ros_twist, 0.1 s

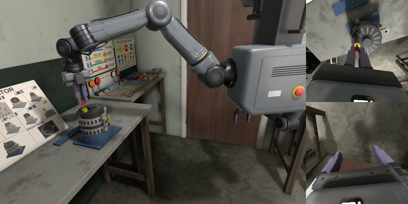R 480 -203 585, 0 0 -100, 0 100 0, 94. L -17 809 1048, 0 0 -100, 59 -81 0, 16. Base. Camera -686 533 1288, 92 -2 -38, -5 -100 -7

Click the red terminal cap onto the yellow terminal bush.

right_twist: {linear: {x: 0.000, y: 0.000, z: 0.000}, angular: {x: 0.00, y: 0.00, z: 0.00}}
right_gripper: {position: 0.094}
left_twist: {linear: {x: 0.004, y: 0.002, z: -0.020}, angular: {x: 0.00, y: 0.00, z: 0.00}}
left_gripper: {position: 0.000}
cmd_vel: {linear: {x: 0.000, y: 0.000}, angular: {z: 0.00}}
